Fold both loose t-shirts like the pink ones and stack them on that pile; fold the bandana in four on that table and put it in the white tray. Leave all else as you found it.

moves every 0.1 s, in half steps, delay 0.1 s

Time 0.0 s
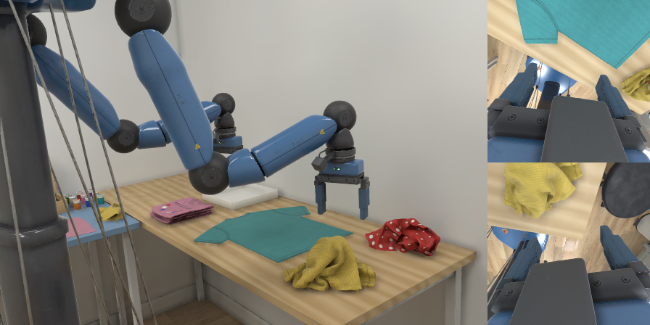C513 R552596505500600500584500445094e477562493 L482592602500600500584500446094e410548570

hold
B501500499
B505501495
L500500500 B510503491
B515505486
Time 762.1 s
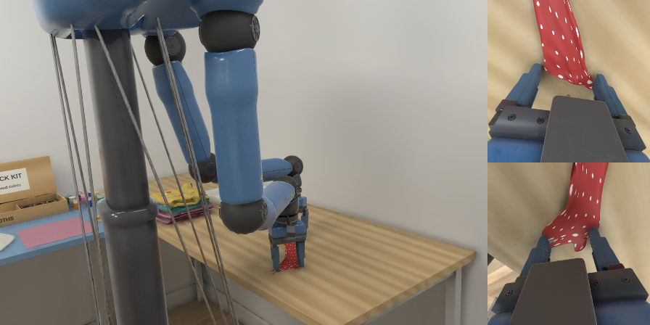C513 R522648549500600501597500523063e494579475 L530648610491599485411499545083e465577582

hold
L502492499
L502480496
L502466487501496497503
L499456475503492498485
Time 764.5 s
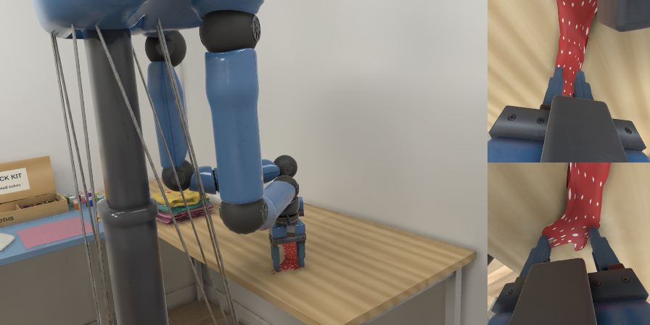C513 R522648549500600501597500523063e494579475 L527640581502600500401502511020e446579572

hold
L501504497
L500508493499500503497
L499516491500500504500
L499520494
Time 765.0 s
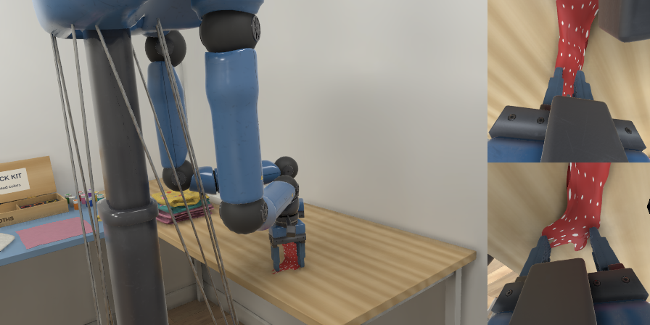C513 R522648549500600501597500523063e494579475 L527641580501600499401501512020e447579572

L501520497
L499518498
L500512500
L500510500
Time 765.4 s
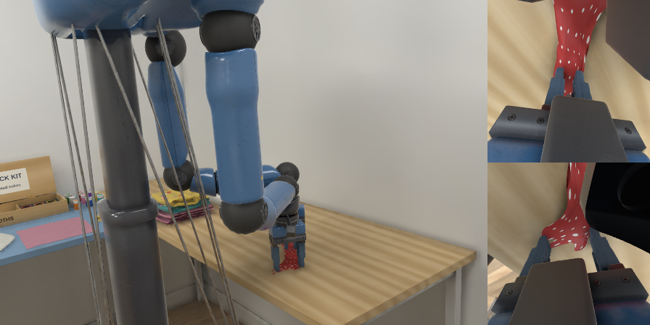C513 R522648549500600501597500523063e494579475 L527646579500600500401500511017e448579572

hold
hold
hold
L501502502
L501508502
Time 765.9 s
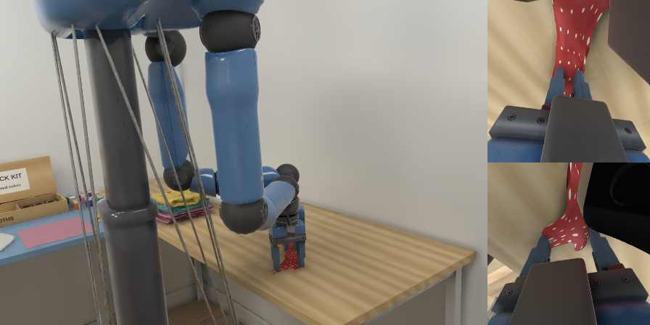C513 R522648549500600501597500523063e494579475 L527647579500600500401500512017e448579572

L501508502
hold
L500502500
hold
L500504500
L500506500
L500506500
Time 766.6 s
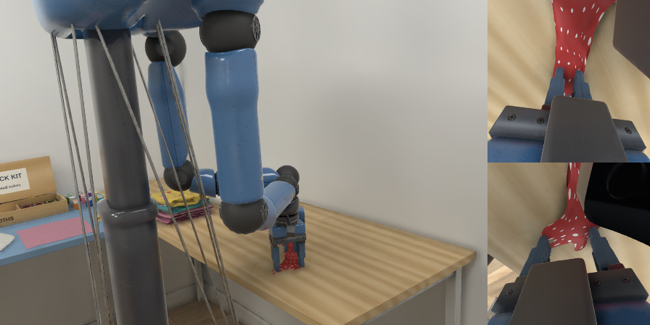C513 R522648549500600501597500523063e494579475 L527648580500600500401500512017e448579572

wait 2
L500506500501498502503
hold
L500506500498500501507
hold
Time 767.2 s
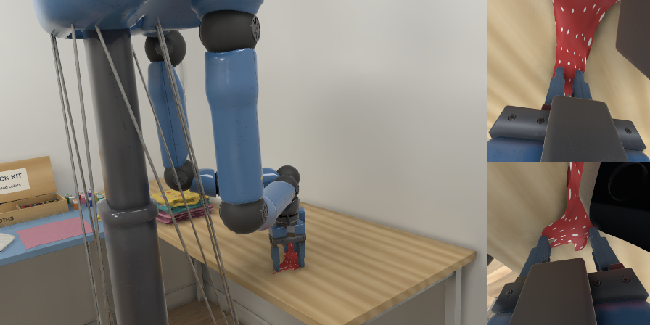C513 R522648549500600501597500523063e494579475 L527648580500600500401500511017e448579572

hold
hold
L500508500500500500505
hold
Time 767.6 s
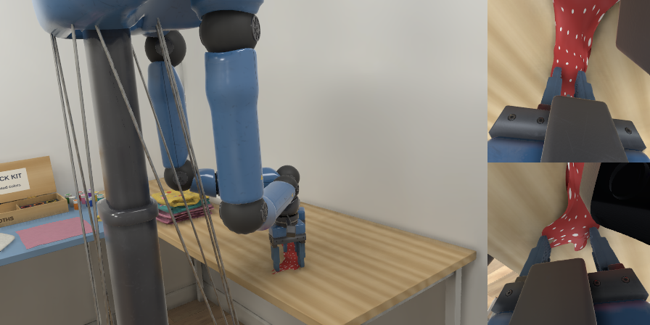C513 R522648549500600501597500523063e494579475 L527648580500600500401500511028e448579572

L498508501501500502505
L498506501
L498506501500500500506
hold
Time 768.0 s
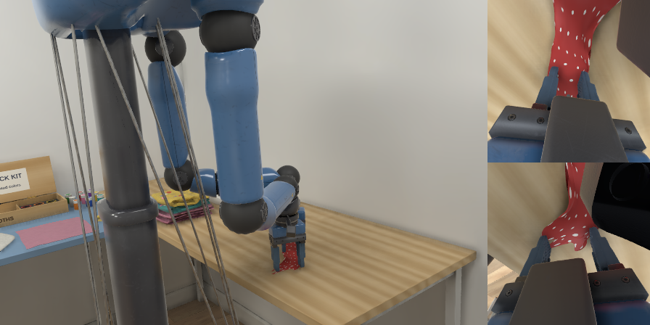C513 R522648549500600501597500523063e494579475 L527648580500600500401500511038e448579572

L498508501499500503505
hold
L498508501500500500500
hold
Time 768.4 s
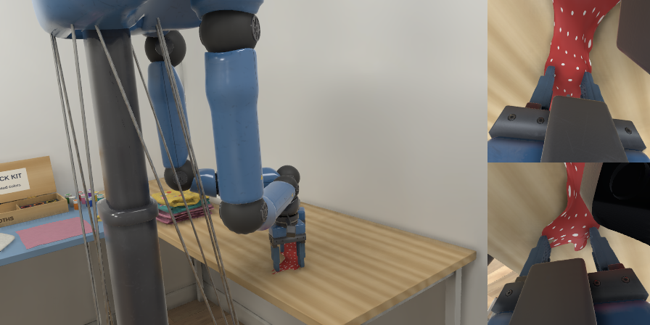C513 R522648549500600501597500523063e494579475 L527648580500600500401500511043e448579572

hold
hold
R501508497498502501500 L498506501499500503503
L498508501499500503503
R500508496498504501503 L501508502500500500505
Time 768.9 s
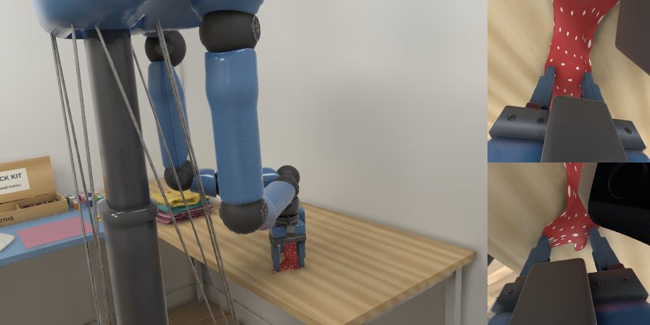C513 R522648549500600501597500522063e494579475 L527648580499600500401499511043e448579572

R501508495498506501500
R501510495498506501505 L499508503501500502508
R500508493498506501500
R502508492498506501507 L498508501501500502510
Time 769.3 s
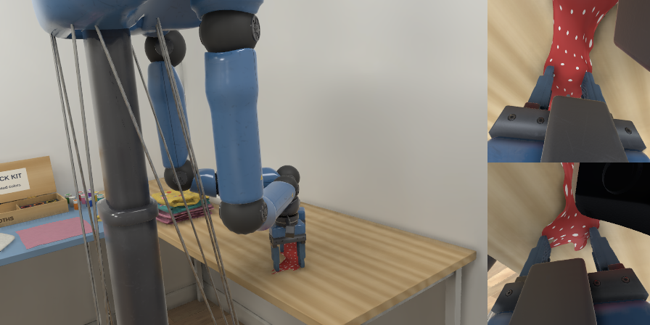C513 R522648549500600501598500519063e494579475 L527648580500600500401500511051e448579572

R502508492498506501500
R502510492498506501508 L501506502498500501504
R502510492498506501500
R502508492498506501503 L501508502501500502504
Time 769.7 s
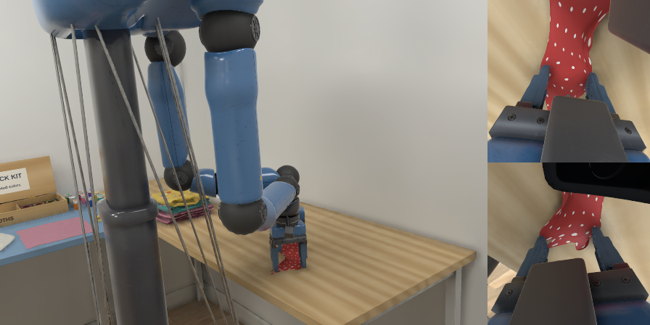C513 R522648548500600501599500515071e494579474 L527648580500600499401500511058e448579572

hold
R500508493497504502500 L498508501501500502505
R501510490496506500500
R501510490498506501504 L501508502499500503504
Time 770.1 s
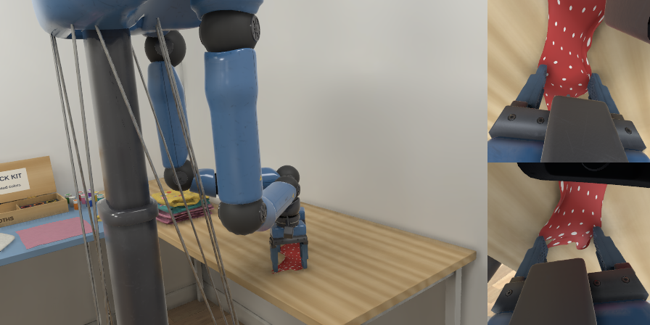C513 R522648548500600501599500512073e494579473 L527648580500600500401500511066e448579572

R501510490498506501500
R502508492498504501503 L501508502501500502504
R502510492498504501500
R500510493498504501500
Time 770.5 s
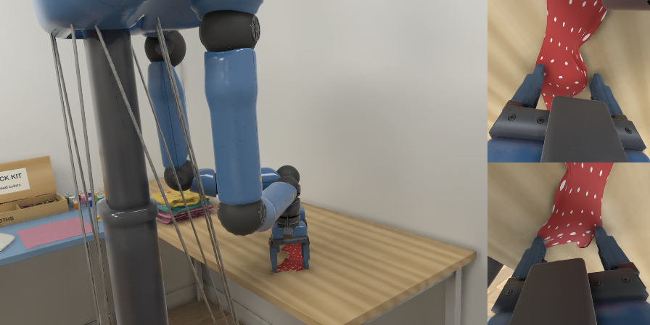C513 R523648547500600501600500508080e494579473 L527648580500600500401500511073e448579572

R500510493 L498508501
R500510493497502502500
hold
R501510495498502501500
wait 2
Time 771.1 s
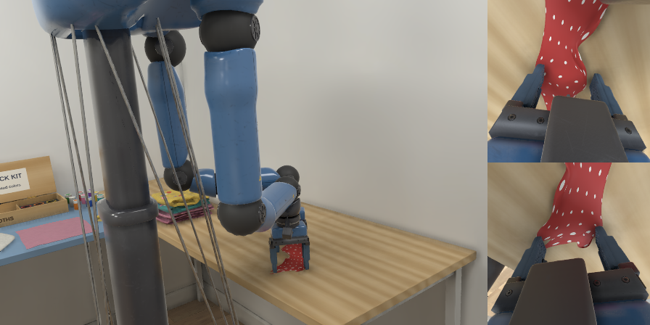C513 R523648546500600501600500507080e493579472 L527648580501600500401501511073e448579572

L501500502499500503500
L498498501
L500492500
L500486500501500502491
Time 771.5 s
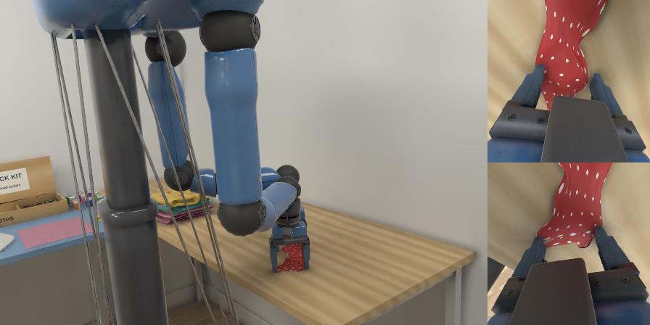C513 R523648546500600501600500506080e493579472 L527648580500600500401500511074e448579572

L504484500
L506486499501504502482
L508488498
L509490495500504500491
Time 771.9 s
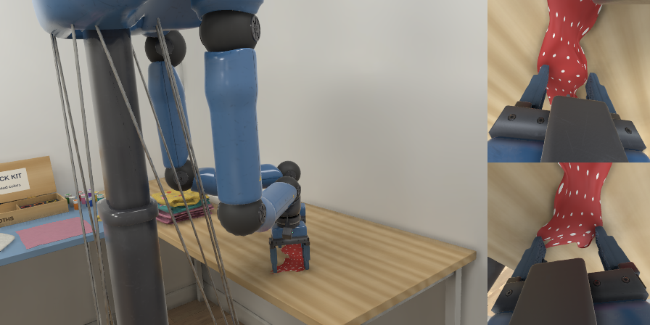C513 R523648546500600501600500506080e493579472 L527644580499600500401499513056e449579572

L509492495500504500500
L510496497498504501500
L506498499
hold
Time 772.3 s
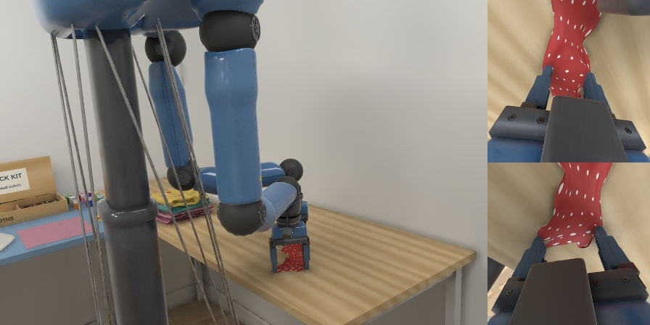C513 R523648546500600501600500506080e493579472 L529643579499600500401499516051e450579572

hold
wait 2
L500504500
L501508502502500499500
L503510501
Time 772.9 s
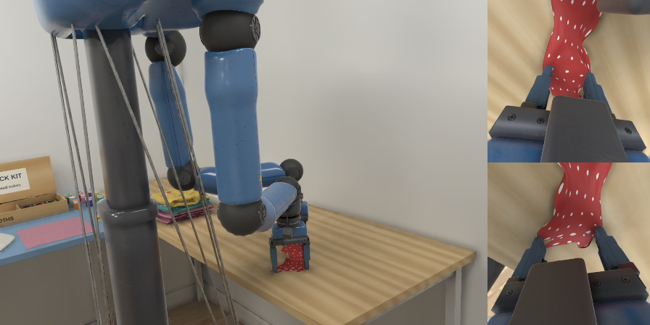C513 R523648546500600501600500506080e493579472 L529643579499600500401499516051e450579572

L503512501500500500503
L503512501
L501510502501500497500
L501508502
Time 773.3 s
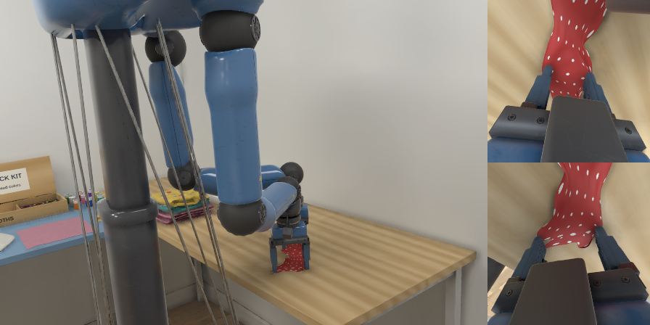C513 R523648546500600501600500506080e493579472 L529646579499600500401499516054e451579572

L501506502
hold
hold
hold
L502504499
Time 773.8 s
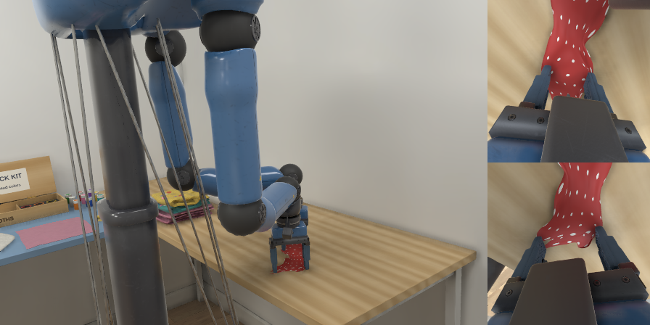C513 R523648546500600501600500506080e493579472 L529647580500600500401500516054e450579572

R500512496 L502512499
L503514501
R500514496 L501510502500500500497
L500512500500500500508
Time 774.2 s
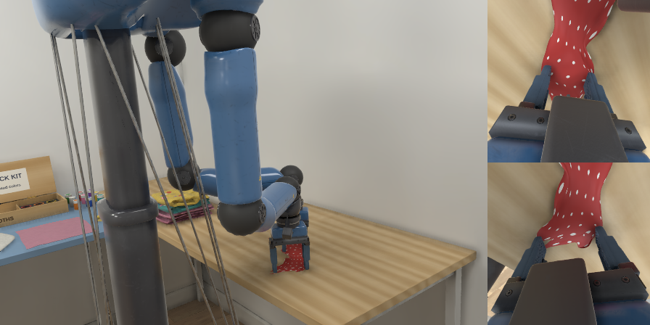C513 R523648546500600501600500506080e493579472 L530648580500600500401500516054e451579572

hold
R500516496
hold
L498514501
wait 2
R499514494
R500514493 L498512501
R499514491497500502503 L498512501501500502505
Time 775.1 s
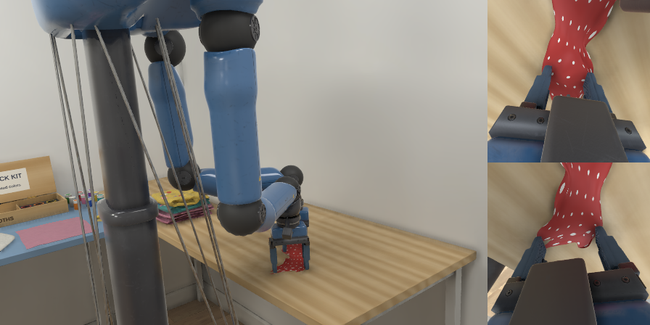C513 R523648546500600501600500506080e493579472 L530648579500600500401500516052e451579572

R499516491
R500516488 L497512502500500500508
hold
R499516487498502501503 L497514502501502502511
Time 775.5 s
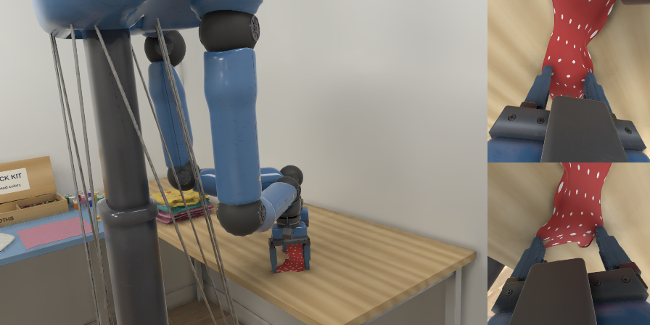C513 R523648546500600501600500507082e493579472 L530648580501600500401500516057e451579572

R499514487
R500516488 L495514503501500502504
R500516488
R501514486496500500503 L495514503500500500504
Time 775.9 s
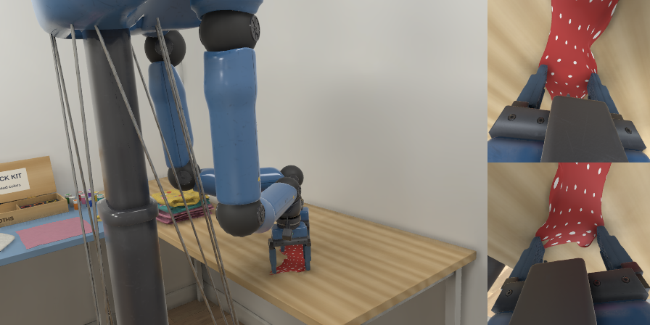C513 R523648545500600502600500506085e493579471 L530648580500600501401500516065e451579572

R501516486
R500516488 L495514503501500502504
R499516487
R499516487
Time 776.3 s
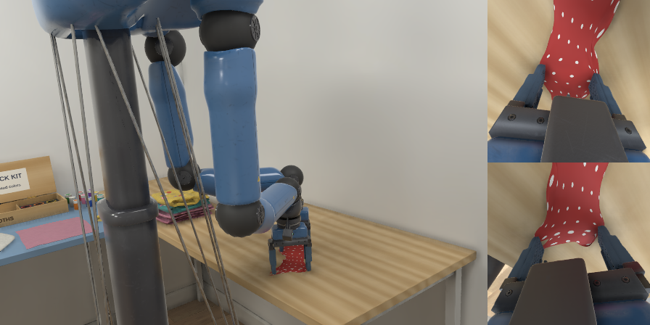C513 R523648544500600501600500506087e493579470 L530648580500600500401500516071e451579572

R499516487 L495514503
R500516488497500502503
hold
L495514503501502502503
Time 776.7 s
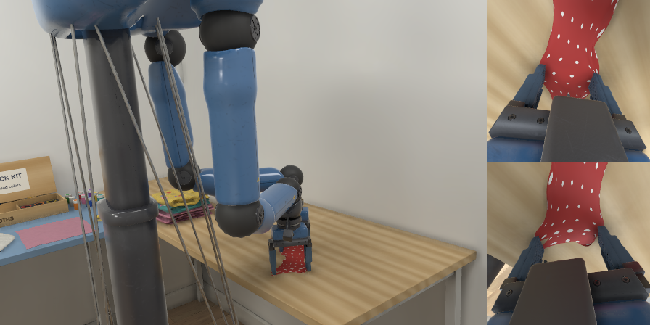C513 R523648543500600501600500506087e492579470 L530648580500600500401500516071e451579572

hold
hold
hold
hold
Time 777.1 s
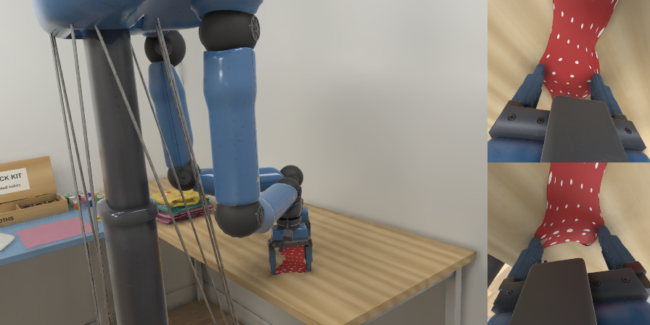C513 R523648543500600501600500506089e492579470 L530648580500600500401500517073e451579572

hold
R499516491
R498516489 L495516503
R499516487497502502500
R498516485497504502500
R499518482 L495516503501498502500
R499518482497504502500
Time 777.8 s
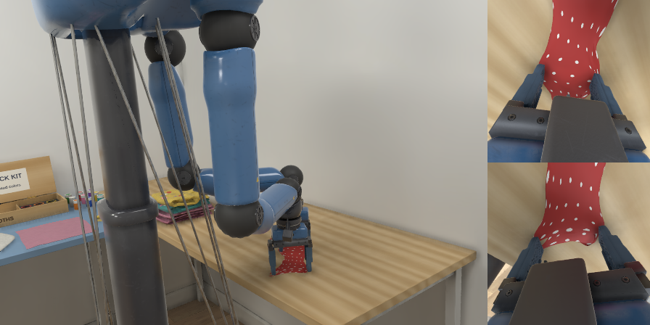C513 R523648543500600502600500505089e492579469 L530648580500600500401500517073e451579572

R499518482 L495514503501500502503
R499518482496504500500
R498518480496504500500 L495516503501498502500
R499518479497504502500
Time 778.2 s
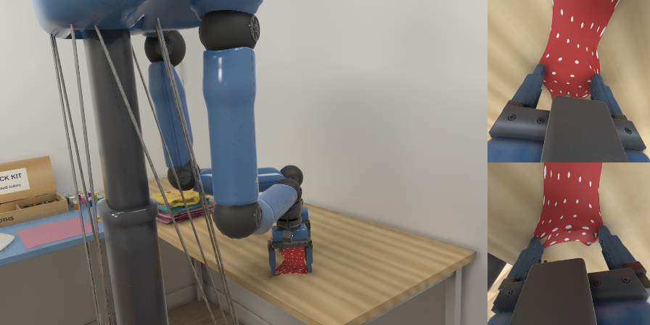C513 R523648541500600502600500503090e491579468 L529648580500600500401500517073e451579572

R499516479496504500503 L493516504501498502503
R498518480
R500516484497502502500 L496514505
R501516486497502499500
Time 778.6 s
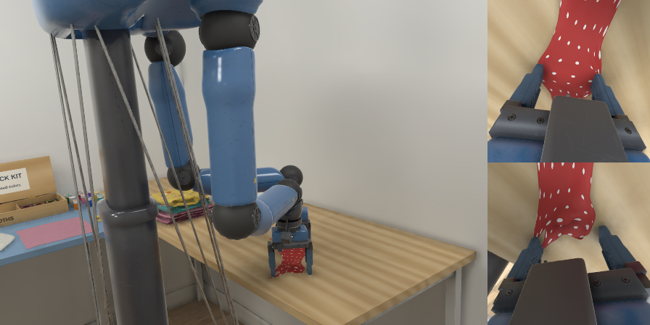C513 R522648539499600501600501501090e491579467 L529648580500600500401500516076e451579572

R503516485 L495516503
R502516487
hold
hold
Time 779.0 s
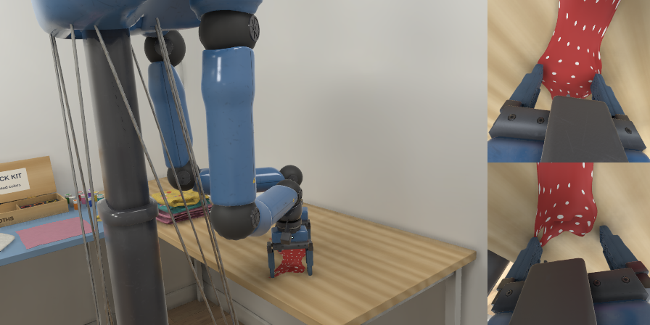C513 R522648538499600502600501500092e490579466 L529648580500600500401500516077e451579572

hold
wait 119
R501502490 L497502502
R501488490 L497488502
R503466505499502498500 L499466505500500500497
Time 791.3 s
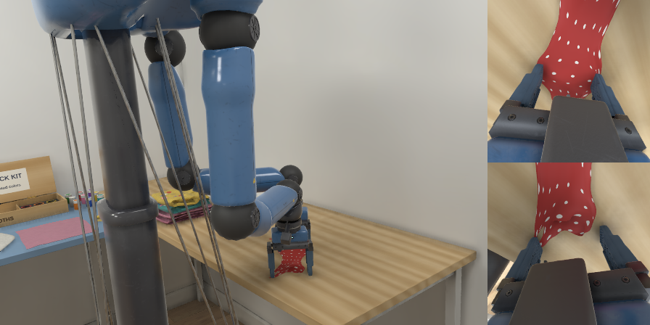C513 R522648538499600501600501500092e490579465 L529648580500600500401500516077e450579572

R502452520499504498474 L499452510500500500478
R501462534497506499500 L497462518
R504478546497508499460 L498478524500500500460
R508492556500508500460 L498492529500502500460
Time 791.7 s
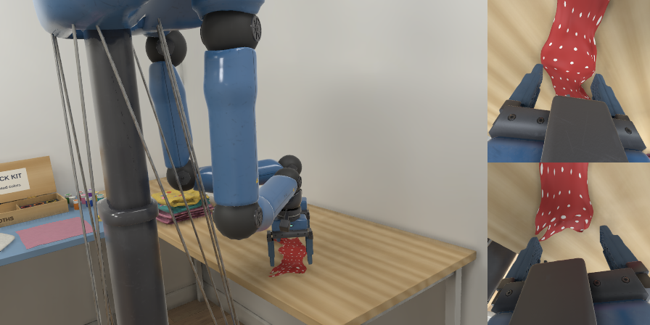C513 R523640541500600500600500497093e492579468 L528640582499600501401499516077e450579572

R507498559500508500460 L498500529500502500463
R505504553498508501460 L499506526
R504508542497506499470 L499510522
R502510531499506498500 L497510515
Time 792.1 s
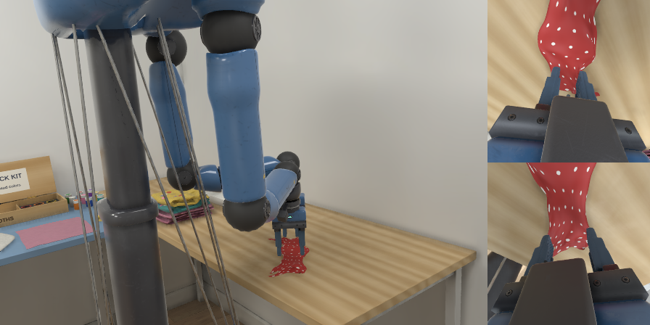C513 R524639554500600499600500491049e496579479 L528639589500600500401500516026e450579572

R503510521 L499508510500500500500
R502506511 L499506505
hold
hold
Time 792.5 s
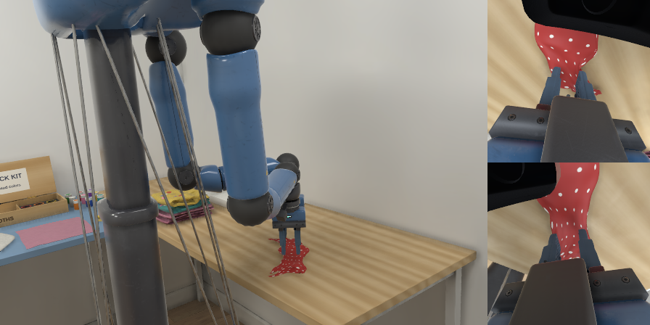C513 R525641559500600498599499488031e498579485 L528641591500600500401500516026e451579573

hold
hold
hold
L499500498
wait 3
R499504503 L501504502
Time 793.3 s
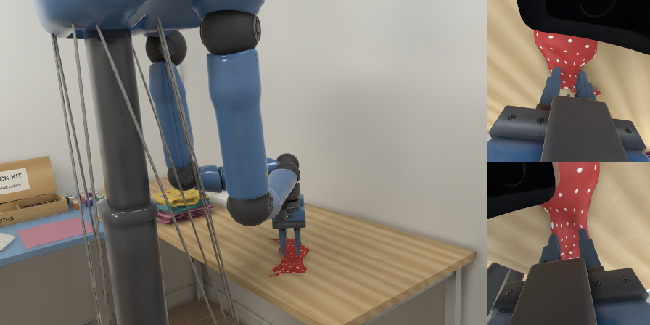C513 R525641559500600498599499488031e498579484 L528641591500600500401499516026e450579573

R500508504503500501500 L503508505500502500504
R501512506 L505514504500504500500
R500518504503498501500 L505518504499504498500
R500518504 L504518502
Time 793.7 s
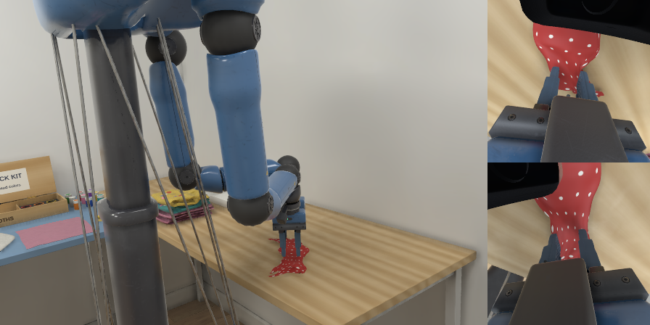C513 R525643560500600499599500488031e498579485 L528643592500600500402500518030e451579573

R500516500 L500514500
R500512500 L499512498
R500508500 L500508500
L500504500
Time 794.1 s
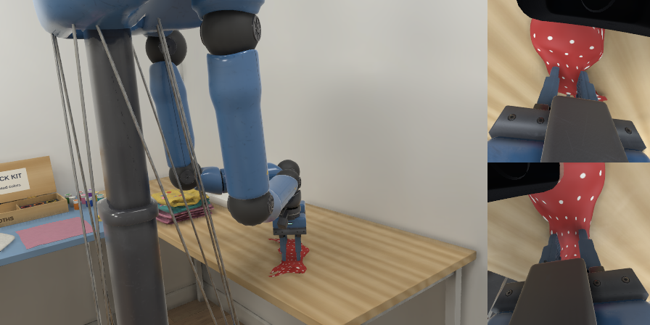C513 R525647560500600500599500489031e498579485 L529647592500600500402500519030e451579573

hold
R500500500
L500500500
hold
R500508500 L500506500
R498514501 L502512499
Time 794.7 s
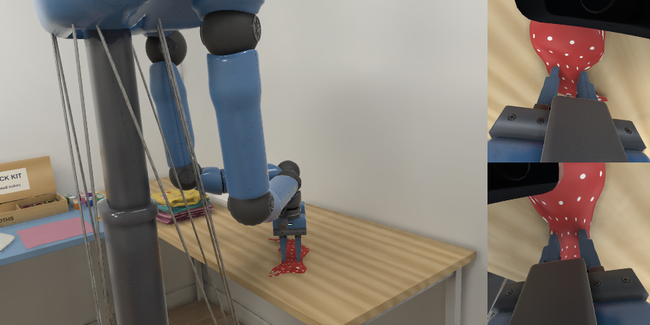C513 R525647560500600500599500489031e498579485 L529647592500600500402500519030e451579573

R498512501
R499512498 L500506500500500500497
L500508500500500500490
L500508500500500500490
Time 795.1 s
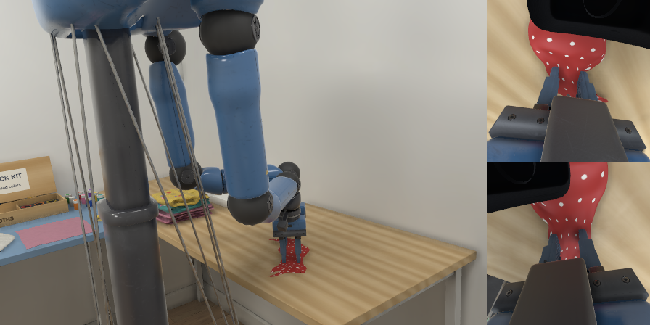C513 R525648560500600500599500489031e498578486 L529648592500600500402500519030e452579573

L500510500500500500490
R499510498
L500510500499500498509
L500510500499500498490
L500510500500500500497
hold
